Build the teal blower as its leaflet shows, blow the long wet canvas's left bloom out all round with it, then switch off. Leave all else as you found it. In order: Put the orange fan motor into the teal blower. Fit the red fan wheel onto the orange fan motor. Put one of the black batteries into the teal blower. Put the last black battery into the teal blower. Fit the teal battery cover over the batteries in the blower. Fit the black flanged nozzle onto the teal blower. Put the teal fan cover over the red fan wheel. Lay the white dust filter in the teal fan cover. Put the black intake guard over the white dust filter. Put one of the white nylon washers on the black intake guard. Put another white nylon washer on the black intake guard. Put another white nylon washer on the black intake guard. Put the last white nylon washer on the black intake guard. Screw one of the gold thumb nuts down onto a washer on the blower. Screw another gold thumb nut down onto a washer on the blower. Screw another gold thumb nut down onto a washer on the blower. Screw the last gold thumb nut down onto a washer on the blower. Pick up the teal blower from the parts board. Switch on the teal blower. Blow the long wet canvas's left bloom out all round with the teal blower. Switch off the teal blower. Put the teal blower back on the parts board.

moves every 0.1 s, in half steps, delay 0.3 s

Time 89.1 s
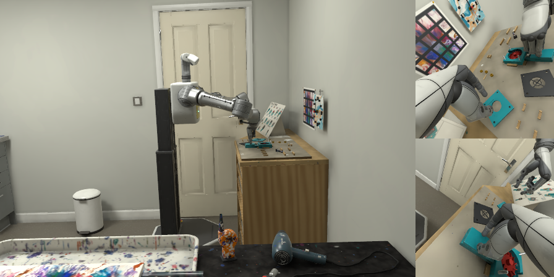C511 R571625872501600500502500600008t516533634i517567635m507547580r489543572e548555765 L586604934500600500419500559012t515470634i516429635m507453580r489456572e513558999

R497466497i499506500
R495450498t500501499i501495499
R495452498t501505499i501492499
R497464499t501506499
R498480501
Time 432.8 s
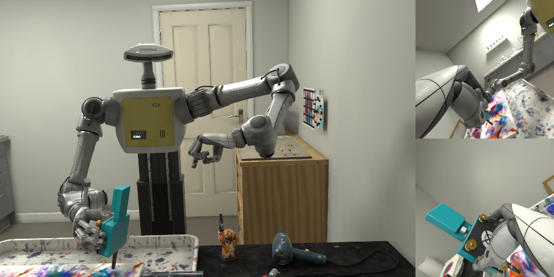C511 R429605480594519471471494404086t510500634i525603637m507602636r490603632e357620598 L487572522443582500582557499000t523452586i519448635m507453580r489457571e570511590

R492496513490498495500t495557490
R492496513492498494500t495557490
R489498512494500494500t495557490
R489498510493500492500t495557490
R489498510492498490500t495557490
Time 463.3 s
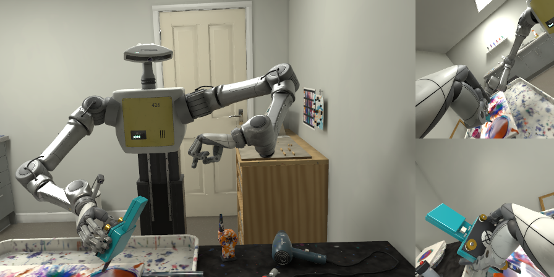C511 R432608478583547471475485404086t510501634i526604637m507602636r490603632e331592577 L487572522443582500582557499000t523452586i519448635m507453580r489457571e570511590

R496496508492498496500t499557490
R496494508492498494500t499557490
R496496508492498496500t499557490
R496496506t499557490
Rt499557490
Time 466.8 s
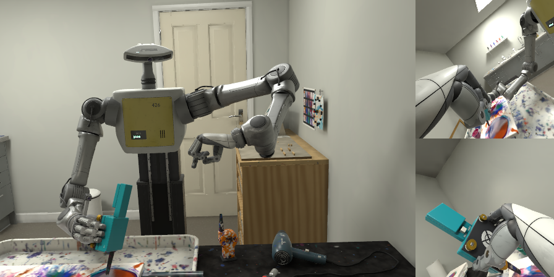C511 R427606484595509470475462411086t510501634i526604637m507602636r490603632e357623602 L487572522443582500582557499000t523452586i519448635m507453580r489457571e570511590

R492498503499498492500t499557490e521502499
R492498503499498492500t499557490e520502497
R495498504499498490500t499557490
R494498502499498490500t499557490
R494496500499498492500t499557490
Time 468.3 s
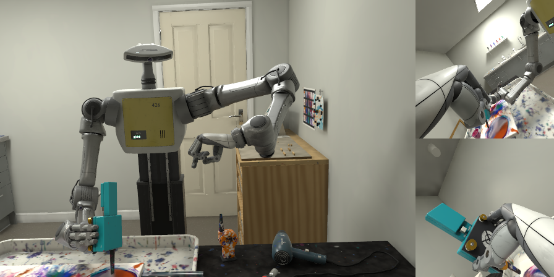C511 R423606483596486474471468410086t510501634i526604637m507602636r490603632e367625603 L487572522443582500582557499000t523452586i519448635m507453580r489457571e570511590

R494498500504498492500t499557490
R494498500504498492500t499557490
R496498499504498492500t499557490
R496498501504498492500t499557490
R496498501504500492500t499557490
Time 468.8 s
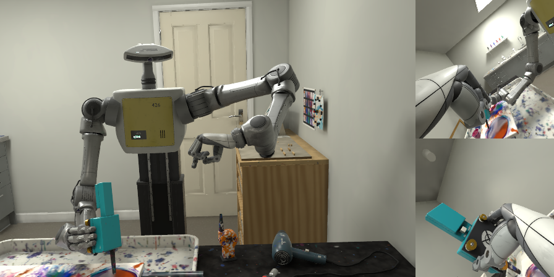C511 R422606483595479475470473409086t510501634i526604637m507602636r490603632e368625603 L487572522443582500582557499000t523452586i519448635m507453580r489457571e570511590

R496500499504500492500t499557490
R496498499504498492500t499557490
R496498499504498494500t499557490
R496498499506498494500t499557490
R496498499506498494500t499557490
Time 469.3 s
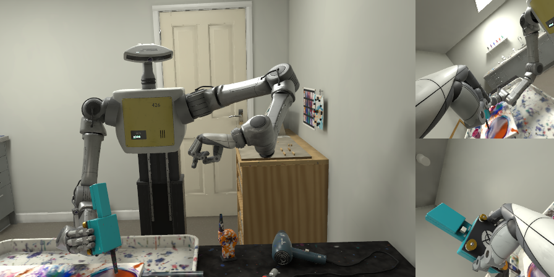C511 R421607482593473475469478408086t510501634i526604637m507602636r490603632e369625603 L487572522443582500582557499000t523452586i519448635m507453580r489457571e570511590

R496498499504500494500t499557490
R496498499504500494500t499557490
R497498499506498494500t499557490
R497498499506498494500t499557490
R496498499507500496500t499557490
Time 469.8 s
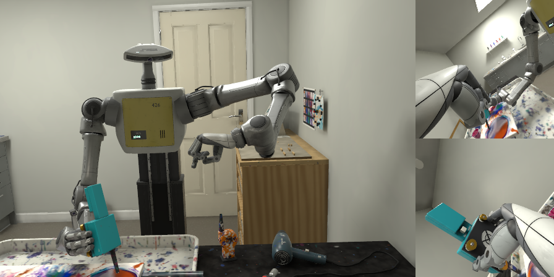C511 R420607481592469475469485406086t510501634i526604637m507602636r490603632e369624602 L487572522443582500582557499000t523452586i519448635m507453580r489457571e570511590

R496498501507500496500t499557490
R498498501507498496500t499557490
R497500499507498496500t499557490
R495500498507498496500t499557490
R496498499507498496500t499557490
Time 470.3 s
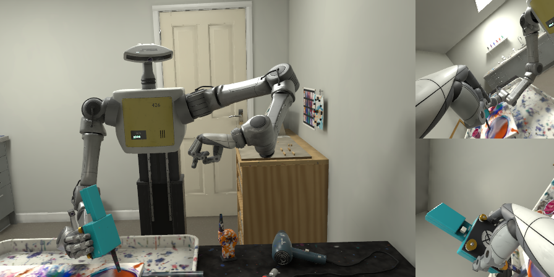C511 R420608480590467474469492405086t510501634i526604637m507602636r490603632e369625603 L487572522443582500582557499000t523452586i519448635m507453580r489457571e570511590

R497498499507500496500t499557490
R498498501508500497500t499557490
R498498501508498497500t499557490
R497498499508498497500t499557490
R497498499508498497500t499557490
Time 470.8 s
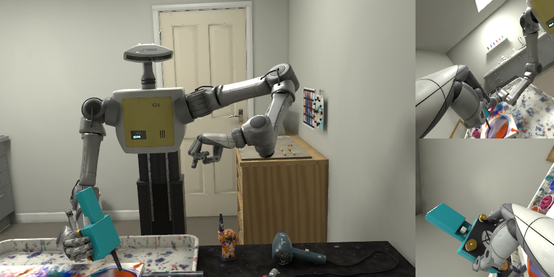C511 R419608479589465472471500404086t510501634i526604637m507602636r490603632e367624602 L487572522443582500582557499000t523452586i519448635m507453580r489457571e570511590

R497498499506500498500t499557490
R498498501504500499500t499557490
Rt499557490
Rt499557490
Rt499557490
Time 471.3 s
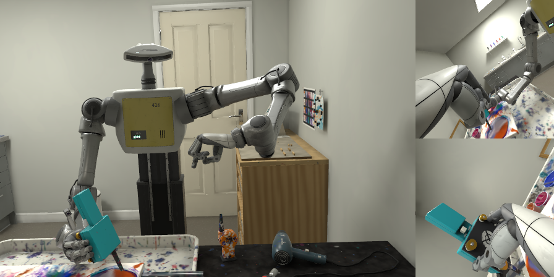C511 R419609478589465471472507404086t510501634i526604637m507602636r490603632e365624602 L487572522443582500582557499000t523452586i519448635m507453580r489457571e570511590

Rt499557490
R498496501502500499500t499557490
R498498501506498498500t499557490
R500498500508498497500t499557490
R499496498508498497500t499557490
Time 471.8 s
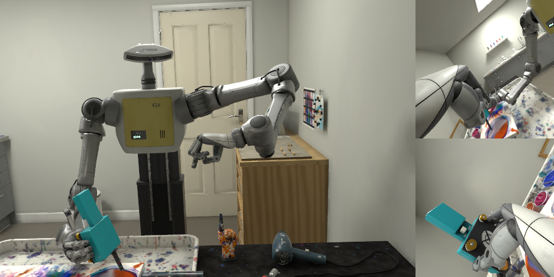C511 R419609478589465471472508404086t510501634i526604637m507602636r490603632e365624602 L487572522443582500582557499000t523452586i519448635m507453580r489457571e570511590

R497496499508498499500t499557490
R497498499508498499500t499557490
R497498499508500499500t499557490
R500498500506500500500t499557490
R500498500507498502500t499557490
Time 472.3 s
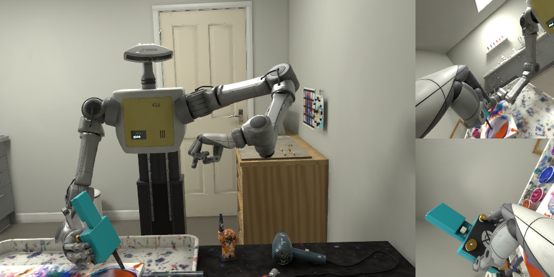C511 R419609477589466470474516405086t510501634i526604637m507602636r490603632e362623601 L487572522443582500582557499000t523452586i519448635m507453580r489457571e570511590

R500496500509498501500t499557490
R497498499508498499500t499557490
R498500501507498502500t499557490
R498498501507498502500t499557490
R500496500507498502500t499557490
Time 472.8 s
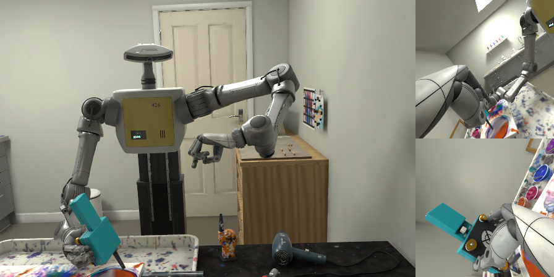C511 R420610476589468468475523406086t510501634i526604637m507602636r490603632e358622600 L487572522443582500582557499000t523452586i519448635m507453580r489457571e570511590

R500496500507500502500t499557490
R500498500507500502500t499557490
R500498500507498502500t499557490
R499496498508498504500t499557490
R500496500508498504500t499557490
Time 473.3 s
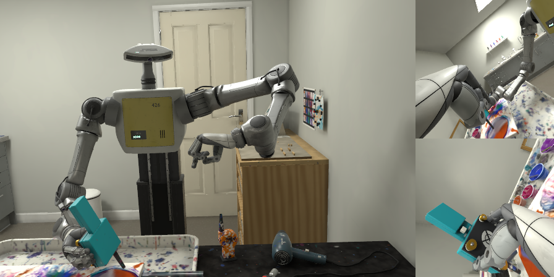C511 R420611476590472467476530408086t510501634i526604637m507602636r490603632e353620598 L487572522443582500582557499000t523452586i519448635m507453580r489457571e570511590

R498498501507498502500t499557490
R498498501507498502500t499557490
R500496500506498504500t499557490
R500496500506498504500t499557490
R500498500506498504500t499557490
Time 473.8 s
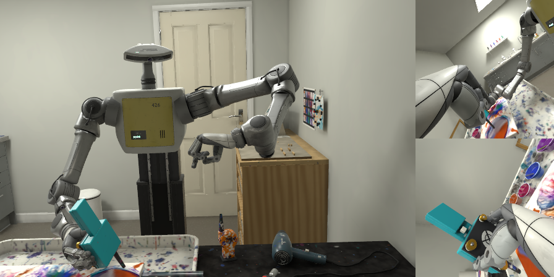C511 R420611475591477467476536410086t510501634i526604637m507602636r490603632e347617595 L487572522443582500582557499000t523452586i519448635m507453580r489457571e570511590

R500498500506498504500t499557490
R500496500506498504500t499557490e487484486
R500496500506498506500t499557490
R503498503506498506500t499557490
R501496502506498504500t499557490r501491500
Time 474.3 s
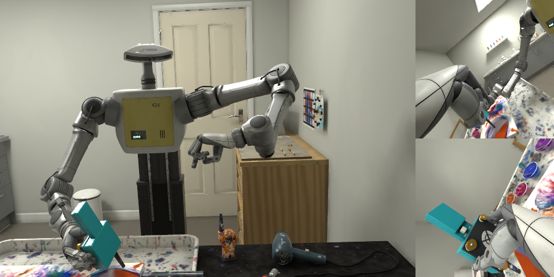C511 R421611474593482467476540411086t510501634i526604637m507602636r490603632e343613593 L487572522443582500582557499000t523452586i519448635m507453580r489457571e570511590

R498496501506498504500t499557490e491486486
R500496500506498506500t499557490
R501496502506498506500t499557490
R501494502504498507500t499557490
R501496502504498505500t500557490
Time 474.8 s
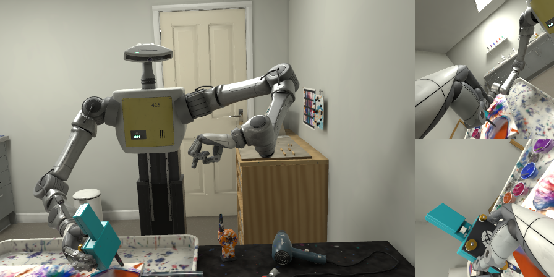C511 R421612474594488468476544414086t510501634i526604637m507602636r490603632e339609590 L487572522443582500582557499000t523452586i519448635m507453580r489457571e570511590

R500498500504498505500t500557490
R500496500504498507500t500557490r500490501
R501494502504498507500t500557490
R501496502504498507500t500557490
R501496502503498508500t500557490r500491501
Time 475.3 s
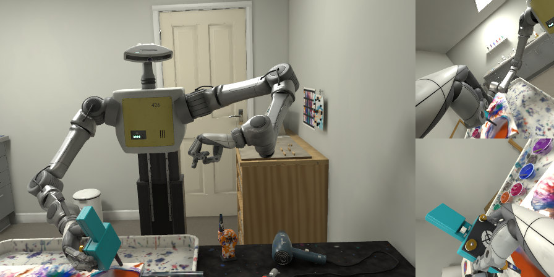C511 R422612473595495469475547415086t510501634i526604637m507602636r490603632e335605587 L487572522443582500582557499000t523452587i519448635m507453580r489457571e570511590

R501496502502498506500t500557490
R501496502502498506500t500557490
R500496500503498508500t500557490
R501496502503498508500t500557490
R501496504503498508500t500557490
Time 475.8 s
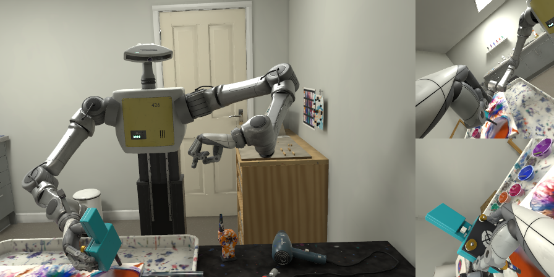C511 R423612473596502471473548417086t510501634i526604637m507602636r490603632e332600583 L487572522443582500582557499000t523452586i519448635m507453580r489457571e570511590

R501494502503498508500t500557490
R501494502502498506500t500557490
R501496502502498506500t500557490
R503496501501498508500t500557490
R503496501501498508500t500557490
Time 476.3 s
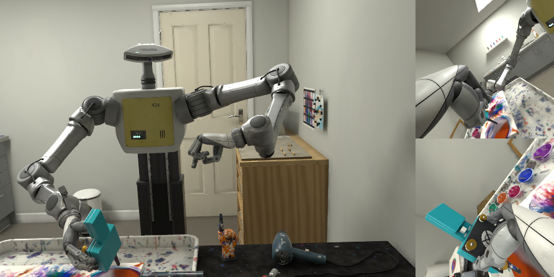C511 R423612473596510473471549418086t510501634i526604637m507602636r490603632e330594579 L487572522443582500582557499000t523452586i519448635m507453580r489457571e570511590

R501494502501498508500t500557490
R499494503501498508500t500557490
R499496504500498506500t500557490
R501496504500496506500t500557490
R503494501500496506500t500557490
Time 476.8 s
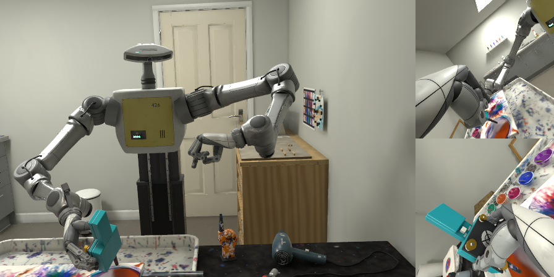C511 R424612473595517474469548418086t510501634i526604637m507602636r490603632e329591577 L487572522443582500582557499000t523452586i519448635m507453580r489457571e570511590

R503494501500498506500t499557490
R501496502501498508500t499557490
R501494504499498509500t499557490
R499494504498498507500t499557490
R499496503498498507500t499557490
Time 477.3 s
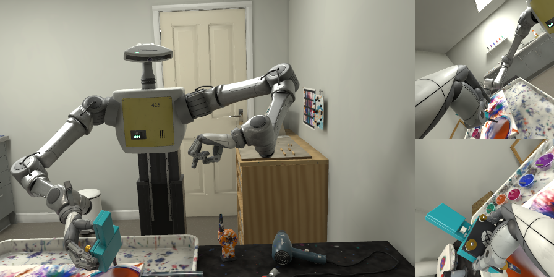C511 R425612473594523477468546417086t510501634i526604637m507602636r490603632e328587574 L487572522443582500582557499000t523452586i519448635m507453580r489457571e570511590

R501494502498498507500t499557490
R503494501498498507500t499557490
R501496504498498507500t499557490
R501496504498498507500t499557490
R501494504498498507500t499557490
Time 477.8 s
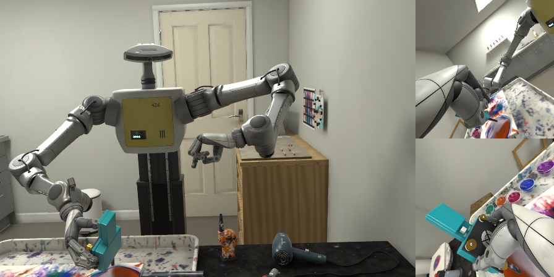C511 R425612473593531478466542416086t510501634i526604637m507602636r490603632e328583572 L487572522443582500582557499000t523452586i519448635m507453580r489457571e570511590

R501494502498498505500t499557490
R499496503t499557490
Rt499557490
Rt499557490
Rt499557490
